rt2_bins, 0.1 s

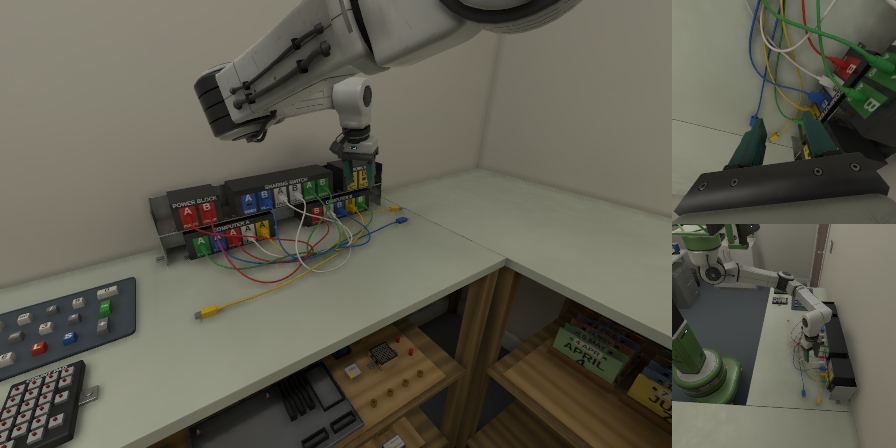R 826 -213 151, 12 -17 -98, 83 56 0, 52. Base. Camera 167 245 419, 78 -44 -45, -51 -86 -3

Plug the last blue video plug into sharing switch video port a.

0 125 119 123 128 128 114 115 128 128 128
